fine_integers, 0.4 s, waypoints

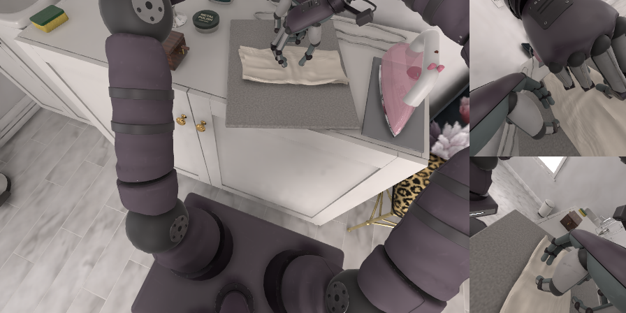R 561 60 931, 0 1 -100, -32 95 1, 30, tips 15 19 140, 23 64 140, 6 64 140, -9 33 70, -23 31 62. L 669 101 924, 1 -1 -100, -27 96 -2, 30, tips 15 -19 140, 23 -64 140, 7 -64 140, -9 -33 70, -23 -32 62. Camera 33 23 1357, 43 17 -89, 36 -93 0
56093,6001,93115,5137,-30981,-204,3032,1519,1886,13955,2326,6387,14027,605,6450,14045,-891,3252,7025,-2256,3149,6225,66948,10065,92376,-4263,31083,-232,2997,1489,-1904,13950,2346,-6406,14036,677,-6395,14008,-907,-3253,7049,-2258,-3178,6221

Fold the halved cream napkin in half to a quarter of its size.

55621,5976,88971,4593,-31057,-202,3060,1515,1901,13951,2326,6402,14032,594,6460,14053,-892,3251,7034,-2258,3148,6233,66900,9346,88912,-4671,31032,-237,3012,1453,-1916,13944,2339,-6329,14044,676,-6399,14004,-907,-3252,7059,-2256,-3178,6229
